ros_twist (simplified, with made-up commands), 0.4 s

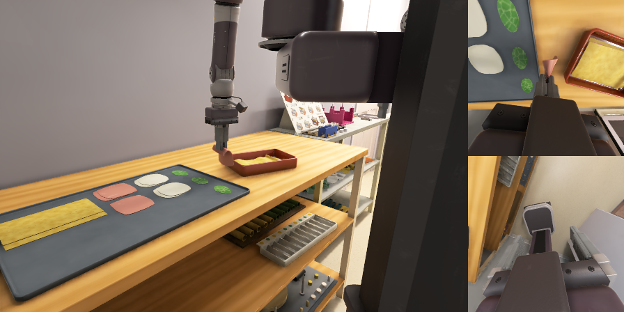R 322 -139 1098, 0 0 -100, 0 -100 0, 94. L 426 350 970, -1 0 -100, 59 -81 -1, 5. Base. Camera -437 267 1195, 96 5 -29, 5 -100 2

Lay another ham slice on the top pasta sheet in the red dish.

right_twist: {linear: {x: 0.000, y: 0.000, z: 0.000}, angular: {x: 0.00, y: 0.00, z: 0.00}}
right_gripper: {position: 0.094}
left_twist: {linear: {x: 0.165, y: -0.153, z: -0.002}, angular: {x: 0.00, y: 0.00, z: -0.16}}
left_gripper: {position: 0.007}
cmd_vel: {linear: {x: 0.000, y: 0.000}, angular: {z: 0.000}}
